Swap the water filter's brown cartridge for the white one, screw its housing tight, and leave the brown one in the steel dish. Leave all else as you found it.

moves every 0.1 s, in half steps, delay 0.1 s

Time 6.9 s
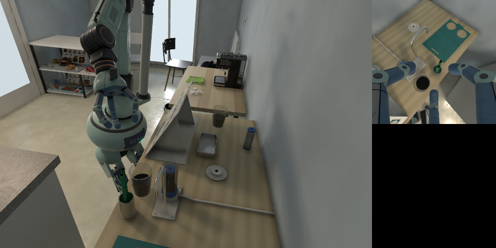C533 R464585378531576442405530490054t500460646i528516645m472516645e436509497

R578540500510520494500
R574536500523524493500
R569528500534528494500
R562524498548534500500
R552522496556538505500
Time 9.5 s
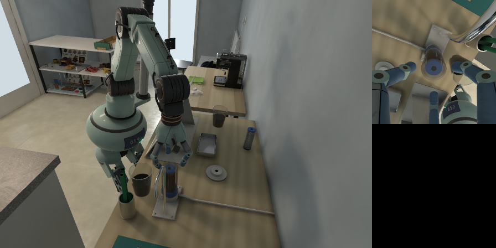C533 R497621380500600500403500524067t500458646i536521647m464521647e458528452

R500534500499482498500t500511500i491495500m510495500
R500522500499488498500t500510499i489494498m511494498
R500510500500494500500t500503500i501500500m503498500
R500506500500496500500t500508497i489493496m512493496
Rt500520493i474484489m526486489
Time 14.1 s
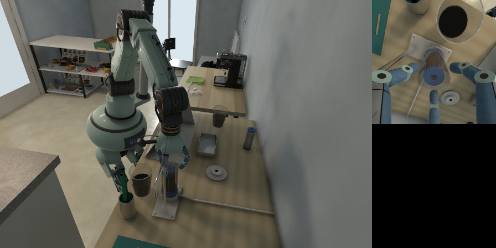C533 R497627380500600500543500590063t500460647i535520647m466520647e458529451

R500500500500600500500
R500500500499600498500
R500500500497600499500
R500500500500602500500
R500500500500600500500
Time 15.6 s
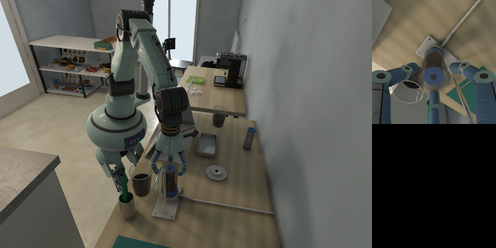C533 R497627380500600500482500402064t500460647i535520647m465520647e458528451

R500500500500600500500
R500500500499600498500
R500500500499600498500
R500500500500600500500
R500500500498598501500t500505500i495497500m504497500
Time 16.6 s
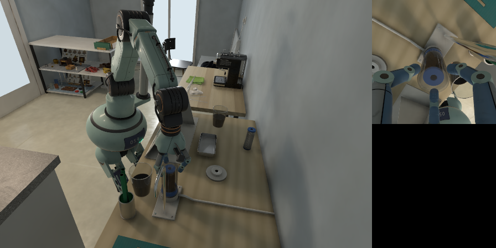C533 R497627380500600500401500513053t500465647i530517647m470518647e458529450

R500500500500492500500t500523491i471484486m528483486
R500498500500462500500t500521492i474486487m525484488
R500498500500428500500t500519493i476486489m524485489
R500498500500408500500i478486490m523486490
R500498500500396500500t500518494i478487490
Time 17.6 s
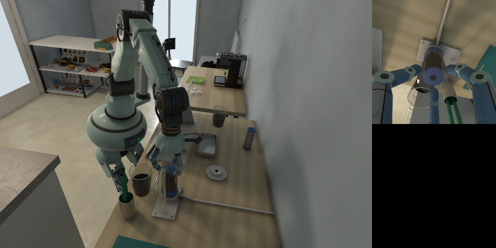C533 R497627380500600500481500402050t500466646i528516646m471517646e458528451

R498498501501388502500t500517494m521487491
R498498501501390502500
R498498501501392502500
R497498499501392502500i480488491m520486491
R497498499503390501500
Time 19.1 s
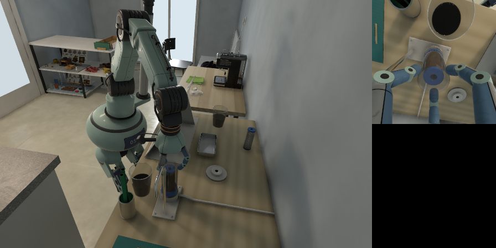C533 R497627381501600501523499597050t500466646i528516646m471517646e458528451

R501498497498450501500t500504499i495497499m506496499
R501498497500482500500t500499500i501500500m499500500
Rt500497500i503501500m498501500
Rt500495500i504502500m496502500
R500500500
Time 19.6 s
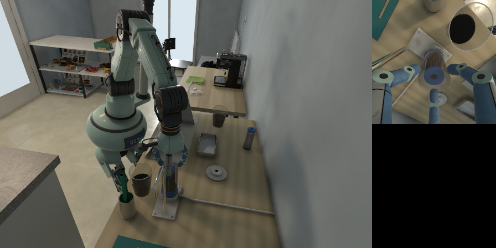C533 R497626380500600500500500600057t500463646i531518647m468519646e458528451

Rt500498500
Ri502501500
Rt500499500i502501500
R500500500500518500500
R501500502500550500500
R501500502498576501500m499501500
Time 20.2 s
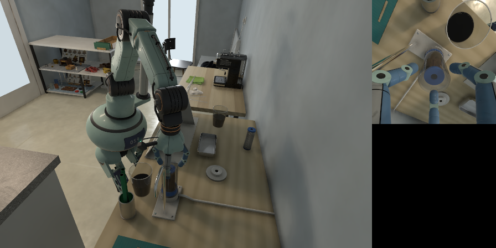C533 R497626381500600500518500598063t500460646i534520647m466520646e458528451

R499500498500592500500
R500500500500600500500
R500500500500602500500
R500500500500602500500
R500500500499602498500
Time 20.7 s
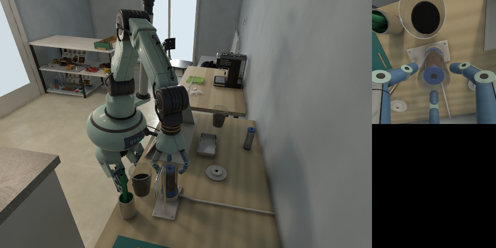C533 R497626381500600500590500544064t500460646i534520647m465520646e458528451

R500500500497600499500
R500500500498600501500
R500500500500600500500
R500500500500600500500
R500500500500600500500
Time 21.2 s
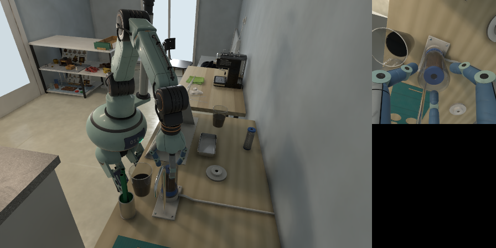C533 R497626381500600500588500453064t500460646i534520647m465520646e458528451

R500500500499602498500
R500500500499600498500
R500500500500602500500
R500500500498600501500
R500500500498602501500
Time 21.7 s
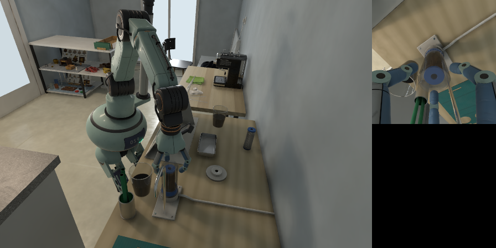C533 R497626381500600500512500401064t500460646i534520647m465520646e458528451

R500500500499602498500
R500500500499600498500
R500500500498602501500
R500500500498602501500
R500500500499602498500
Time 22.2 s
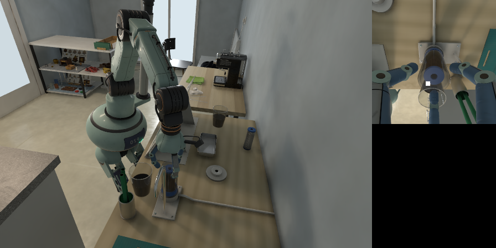C533 R497626381500600500425500434064t500460646i534520647m465520646e458528451

R500500500499600498500
R500500500500596500500t500504500i496497500m504497500
R500500500498586501500
R500500500498562501500t500504500i496497500
R500500500500528500500t500504500i496498500m504498500
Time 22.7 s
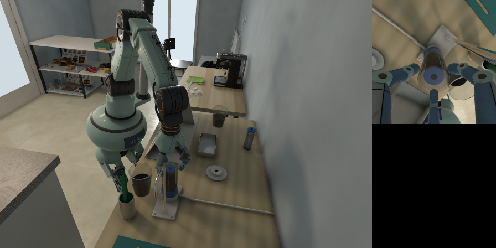C533 R497626381500600500401500510056t500464646i531517647m469518646e458528451

R500500500t500504500i499500500m504498500
R500500500500498500500t500510497i486493495m514492495
R500500500500478500500t500520492i472485487m527485487
R500500500500444500500t500525490i467482483m531482483
R500498500500416500500t500522491i471484485m529484485
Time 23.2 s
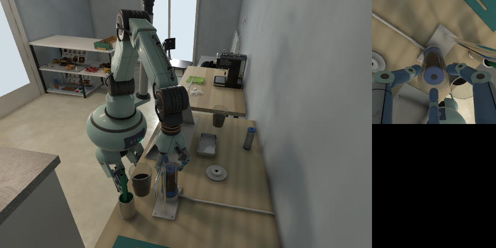C533 R497627381500600500400500493050t500467646i529516646m471516646e458528451

R500498500500400500500t500520493i473485487m527485488
R500498500503392501500t500519493i474485488m526486488
R500498500503390501500t500518494i475486489m525487489
R500498500500388500500t500517494i476486489
R498498501500392500500m525488490
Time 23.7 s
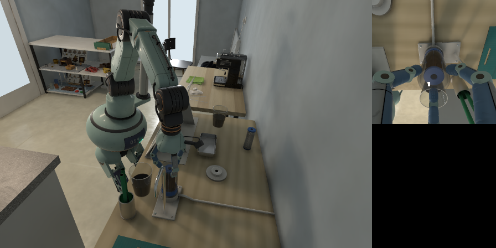C533 R497626381500600500452500412050t500467646i529516646m470516646e458528451

R500498500503390501500
R500498500503392501500i477487490m524488490
R500498500500392500500
R500498500500390500500
R500498500501390502500t500516494
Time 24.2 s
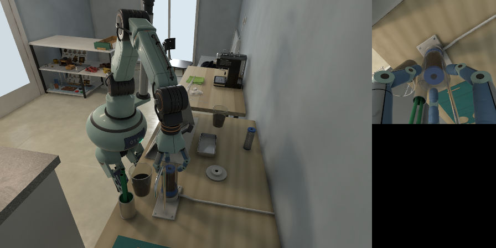C533 R497626381501600500551499414050t500467646i529516646m471516646e458528451

R500498500501390502500
R500498500501392502500
R500498500501390502500
R500498500501390502500
R500498500501390502500
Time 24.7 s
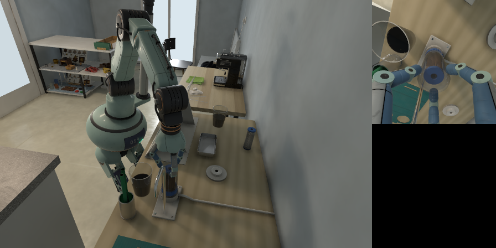C533 R497626381500600500600500501050t500467646i529516646m471516646e458528451

R500498500501390502500
R500498500501390502500
R500498500501390502500
R500498500500392500500
R500498500500396500500
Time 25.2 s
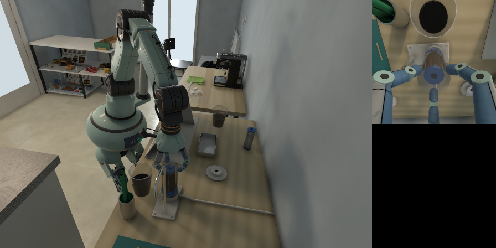C533 R497626381500600500551500586050t500467646i529516646m471516646e458528451

R500498500501404502500
R500498500501432502500t500509498i488493496m513494496
R500498500500468500500t500499500i499500500m501500500
R500498500500490500500t500498500i502501500m498501500
Rt500496500i503502500m497502500
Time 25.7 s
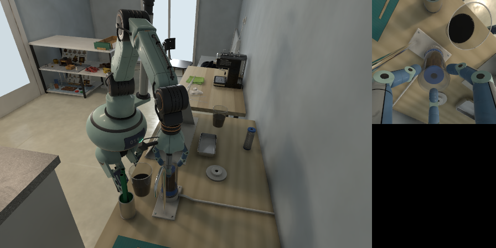C533 R497626381500600500501500600054t500465646i531517646m469517646e458528451

Rt500497500i503502500m497502500
Ri502501500
Rt500498500i502502500
R500500500500518500500m499501500
R500500500498552501500m499501500
R500500500497580499500t500499500i501501500
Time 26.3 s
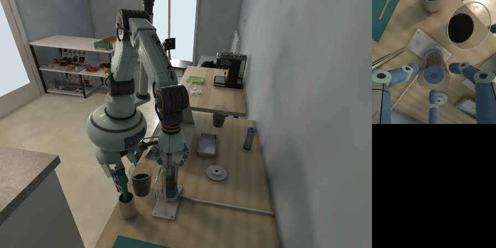C533 R497626381500600500511500599062t500461646i534519646m466519646e458528451

R499500498499598498500
R497500499500604500500
R500500500500604500500
R501500502500606500500
R500500500500604500500
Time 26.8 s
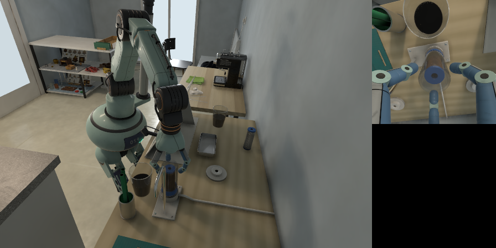C533 R497626381500600500587500549063t500460646i535520646m466520646e458528451

R500500500497604499500
R500500500497604499500
R500500500500606500500
R500502500500604500500
R500500500499604498500
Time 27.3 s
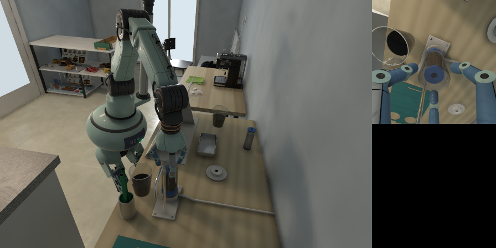C533 R497626381500600500588500453063t500460646i535520646m466520646e458528451

R500498500499606498500
R500500500500604500500
R500502500500604500500
R500500500498606501500
R500498500497608499500
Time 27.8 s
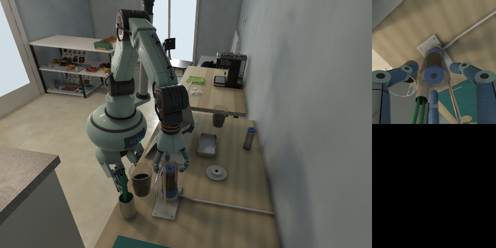C533 R497626381500600500508500400063t500460646i535520646m466520646e458528451

R500500500499604498500
R500500500500604500500
R500500500500606500500
R500500500497604499500
R500500500497604499500
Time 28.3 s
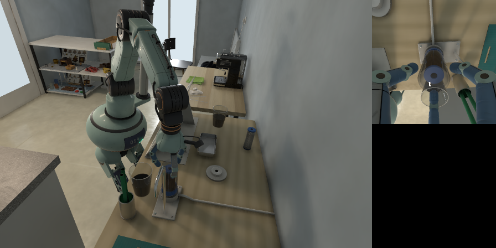C533 R497626381500600500420500440063t500460646i535520646m466520646e458528451

R500500500500604500500
R500500500500598500500t500510500i491495500m508495500
R500500500498590501500t500507499i490494498m510495498
R500500500498566501500t500502500i497498500m503499500
R500500500500530500500t500505499i493496498m507496498
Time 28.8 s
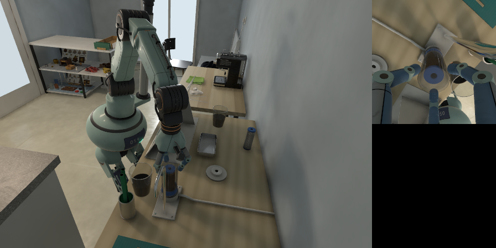C533 R497626381500600500404500526053t500465646i530517646m470517646e458528451

Rt500518494i478488491m521487491
R500500500500498500500t500529488i465481481m533480482
R500500500500478500500t500531486i463479477m536478478
R500498500500446500500i464479478m535479479
R500498500500420500500
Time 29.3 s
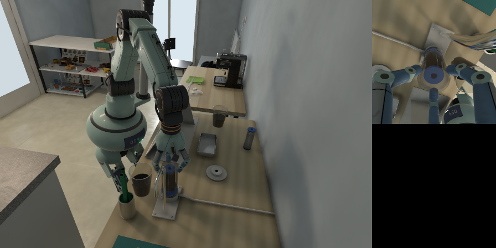C533 R497626381500600500402500521050t500467646i528517646m471516646e458528451

R500498500500406500500
R500498500502398499500i465478478
R500498500503396501500
R500498500501394502500
R500498500500394500500
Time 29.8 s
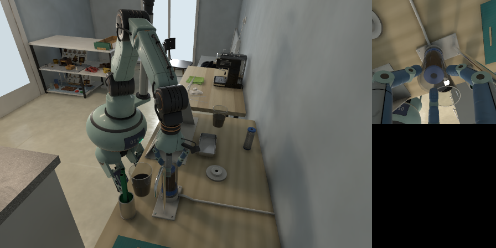C533 R497626381500600500424500435049t500467645i528517646m471516646e458528451

R498498501502394499500
R500498500502394499500
R500498500501394502500
R500498500501396502500
R500498500501394502500
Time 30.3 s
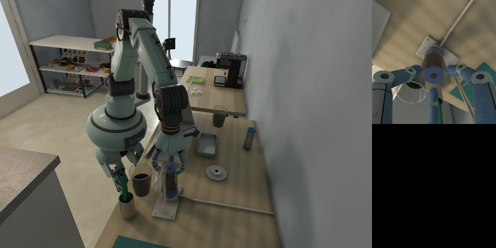C533 R497626381500600500514500401049t500467645i528517646m471516646e458528451

R498498501500394500500i466477479m536480479
R498498501502394499500
R500498500503396501500
R500498500501396502500
R500498500501396502500
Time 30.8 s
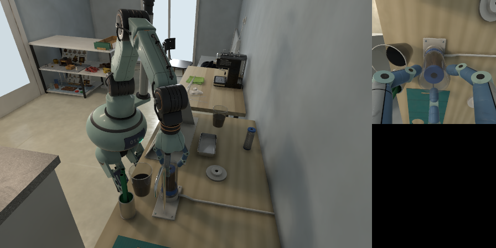C533 R497626380500600500591500458049t500467646i529517646m472516646e458528451

R498498501501394502500
R498498501500396500500
R498498501500394500500
R500498500501396502500
R500498500501396502500
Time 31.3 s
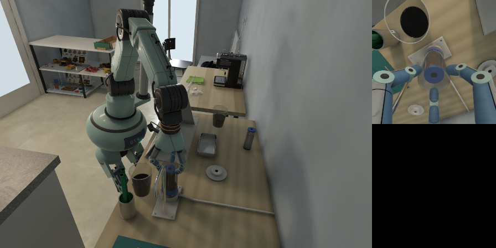C533 R497625381501600500584499554049t500467645i528517646m472516646e458528451

R498498501501394502500
R498498501500400500500
R499498498500408500500
R499496498500436500500
R500494500498470501500
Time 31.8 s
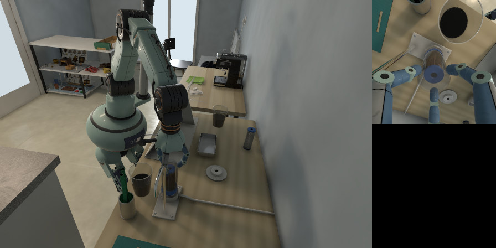C533 R497625380500600500508499600049t500467646i529516646m472516646e458528451

R500492500
hold
Ri465477479m534479479
hold
hold
R500492500
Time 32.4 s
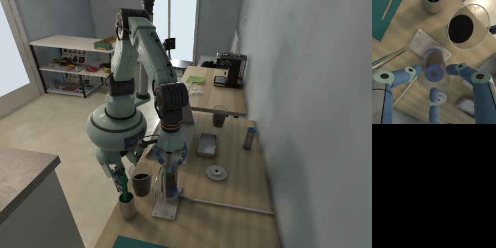C533 R497624380500600500501500600049t500467646i529516646m472516646e458528452

R500482500
R498466501
R498448501
R500430500
R501418502
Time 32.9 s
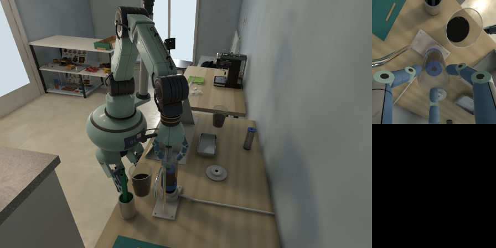C533 R497615380500600499501501600049t500467646i529516646m472516646e456525454

R501412502
R501412502503502501500
R505426502503508501500
R514446503501516502500
R524468505501530502500
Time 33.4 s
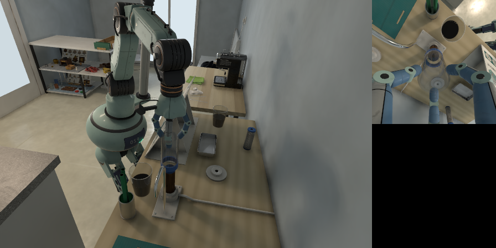C533 R498593381500600500506500600049t500467646i529516646m472516646e455524457

R532492509503544501500
R541510509504556505500
R550520510503564507500
R553526508501568508500m534478479
R554530510499570507500
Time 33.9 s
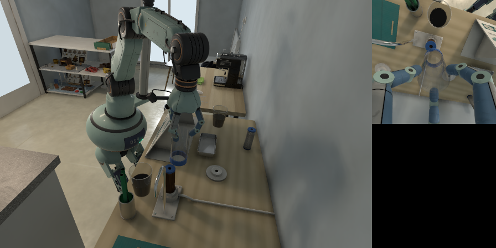C533 R508593384496600504552499585049t500467646i529516646m472516646e462529453

R555540512497570503500
R557552511494570502500
R558566515493570499500
R561576516493570494500
R554580516493564494500
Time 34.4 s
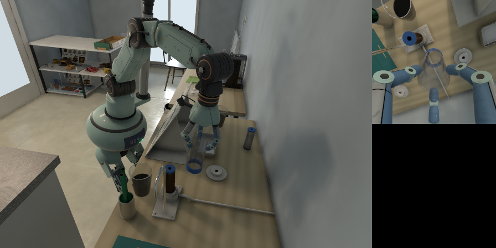C533 R524608387496600503594503535049t500467646i529516646m472516646e470535451

R547578515493556494500
R537574511496542495500
R527568508497530497500
R514556503498516496500
R504542500
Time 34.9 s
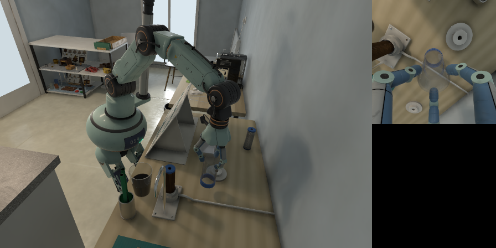C533 R535628391499600500600501493049t500467646i529516646m472516646e476540449

R500526500
R498516501
hold
R500500500
hold
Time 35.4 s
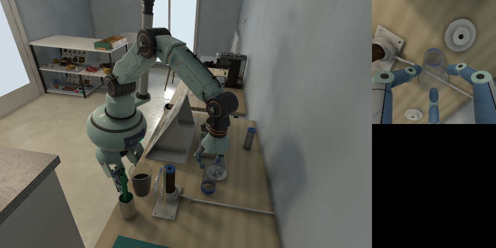C533 R535634391500600500600500492049t500467646i529516646m472516646e476541449

hold
R500500500
R500504500
R500506500
R500508500
R500508500
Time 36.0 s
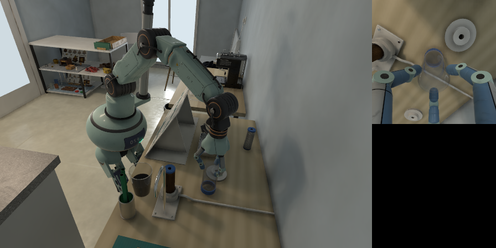C533 R535635391500600500600500492049t500467646i529516646m472516646e477541448

R500508500
R500508500
R500508500
R500500500
hold
